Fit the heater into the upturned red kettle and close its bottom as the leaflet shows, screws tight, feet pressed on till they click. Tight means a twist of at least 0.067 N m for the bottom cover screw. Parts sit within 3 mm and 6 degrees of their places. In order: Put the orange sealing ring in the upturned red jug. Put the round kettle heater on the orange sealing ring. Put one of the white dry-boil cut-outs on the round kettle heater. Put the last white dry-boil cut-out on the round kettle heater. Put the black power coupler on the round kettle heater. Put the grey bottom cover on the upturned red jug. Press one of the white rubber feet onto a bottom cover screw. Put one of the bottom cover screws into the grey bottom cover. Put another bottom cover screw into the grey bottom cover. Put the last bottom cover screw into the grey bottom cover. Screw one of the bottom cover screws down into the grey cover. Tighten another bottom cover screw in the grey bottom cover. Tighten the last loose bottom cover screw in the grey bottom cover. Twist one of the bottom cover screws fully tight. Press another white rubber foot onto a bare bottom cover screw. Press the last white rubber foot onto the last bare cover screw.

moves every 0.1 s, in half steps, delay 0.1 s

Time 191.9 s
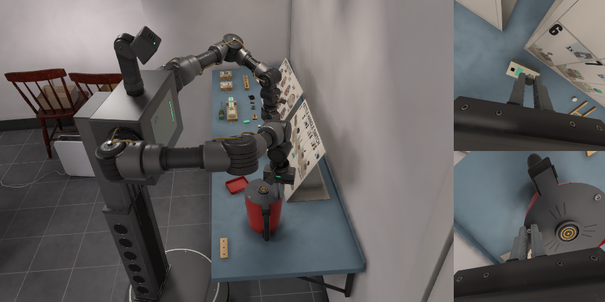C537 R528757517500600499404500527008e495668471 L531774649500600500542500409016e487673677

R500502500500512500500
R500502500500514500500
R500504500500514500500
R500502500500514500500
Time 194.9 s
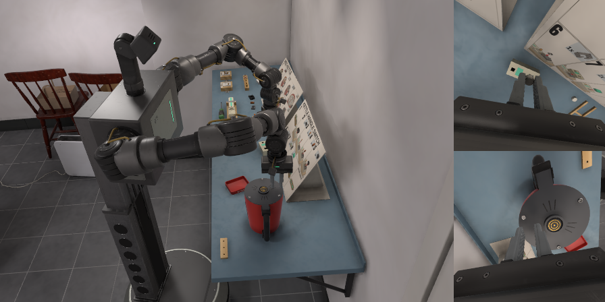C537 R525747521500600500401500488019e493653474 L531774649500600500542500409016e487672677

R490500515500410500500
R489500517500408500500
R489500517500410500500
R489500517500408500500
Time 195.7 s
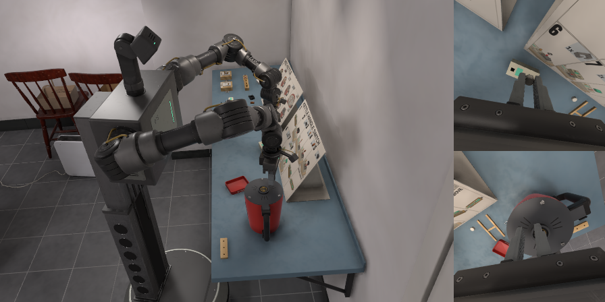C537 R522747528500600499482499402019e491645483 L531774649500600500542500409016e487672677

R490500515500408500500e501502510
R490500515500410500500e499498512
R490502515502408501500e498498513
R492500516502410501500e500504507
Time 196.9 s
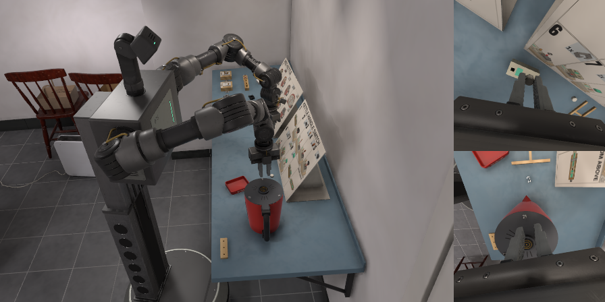C537 R515748538500600500596500529019e491645490 L531774649500600500542500409016e487672677

R491508513500416500500e501506510
R492516512500428500500e504516505
R494528508500456500500e506526506
R498536503
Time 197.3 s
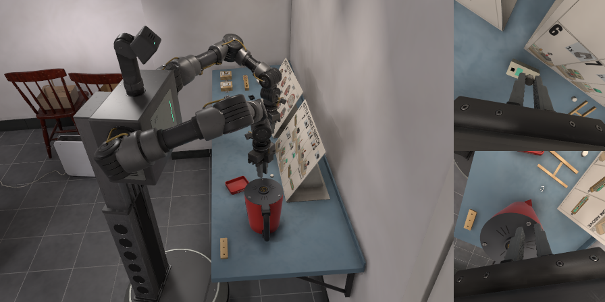C537 R513752541501600500564500577019e491649493 L531774649500600500542500409016e487673677

R500524500
hold
hold
hold
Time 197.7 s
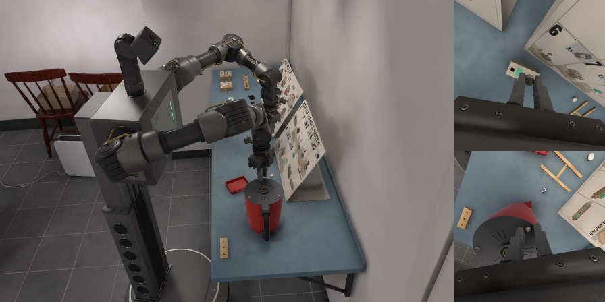C537 R513755541501600500563500577019e492651493 L531774649500600500542500409016e487673677

R498500499
R498502499
R498506499
R498510499
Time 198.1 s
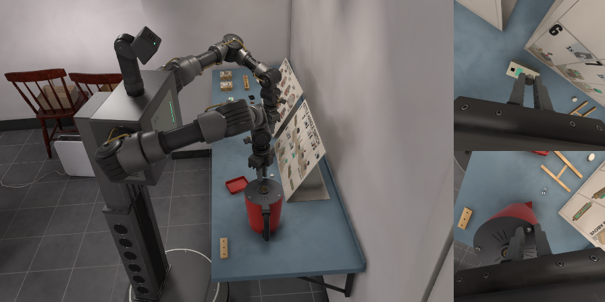C537 R513755541501600500563500577019e492652493 L531774649500600500542500409016e487673677

hold
hold
R500500500500500500488
hold
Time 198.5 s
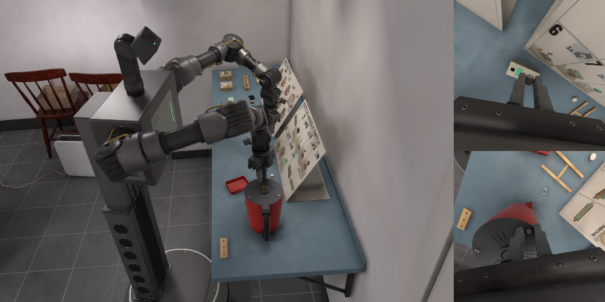C537 R513756541501600500563500577019e492652493 L531774649500600500542500409016e487673677

hold
hold
R500498500500506500500
R500498500500544500500
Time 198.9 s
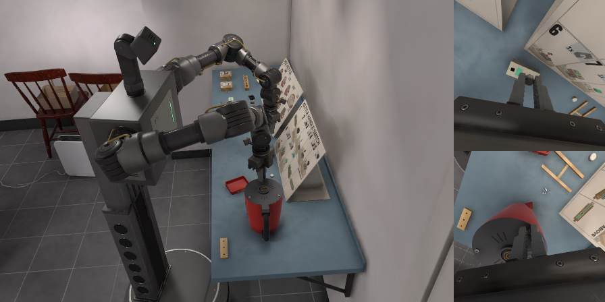C537 R513756541500600500564500577008e492652493 L531774649500600500542500409016e487673677

R500498500500586500500
R500498500500606500500
R498498499500610500500
R498500499500610500500
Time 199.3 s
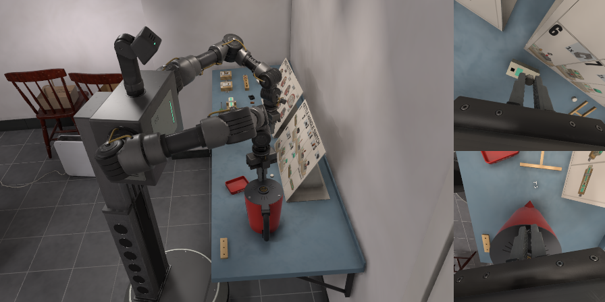C537 R513756541500600499597500526008e493656491 L531774649500600500542500409016e487673677

R498500499500610500500
R498500499500608500500
R498500499500610500500e504522491
R498500499500610500500e501508498
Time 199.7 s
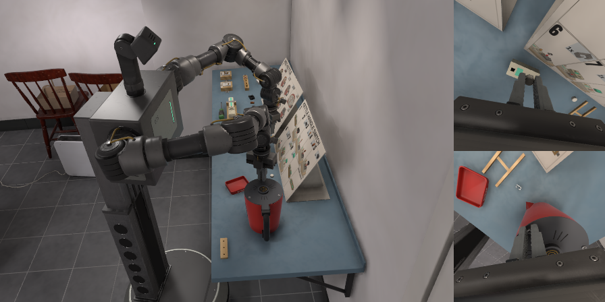C537 R513756541500600500585500447008e494663489 L531774649500600500542500409016e487673677

R498500499500608500500e499494502
R498498499500608500500e499496502
R498498499500610500500e500500500
R500498500500610500500e500500500
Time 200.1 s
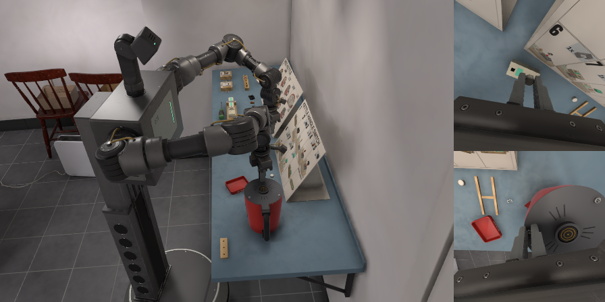C537 R513756541500600500510500400008e494664488 L531774649500600500542500409016e487673677

R500498500500610500500e499498504
R500498500500608500500
R499498502500608500500e500500500
R499498502500610500500e499492502
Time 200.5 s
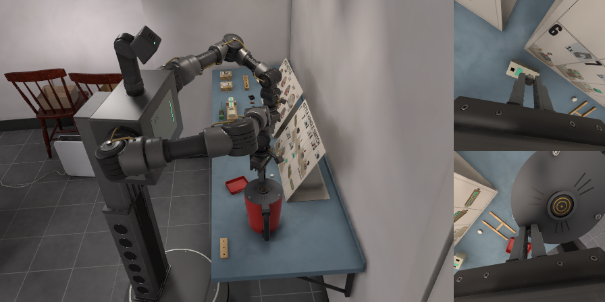C537 R513756541500600500435500424008e495664488 L531774648500600500542500409016e487672677

R499498502500610500500e499490502
R499498502500608500500
R499498502500610500500e500500500
R499498502500608500500e500500500
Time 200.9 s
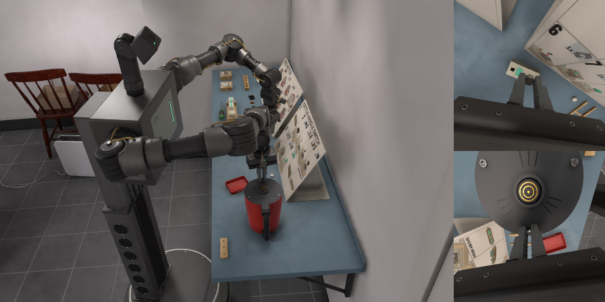C537 R513756541500600500401500485008e495664488 L531774649500600500542500409016e487672677

R500498500500610500500e500500500
R500498500502610501500e499494502
R500498500502612501500e499494502
R500498500500608500500
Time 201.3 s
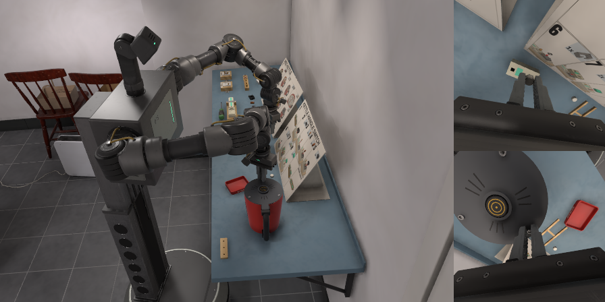C537 R513756541500600500429500570008e494664488 L531774649500600500542500409016e487673677

R500498500500600500500e503518492
R500498500500566500500
hold
hold
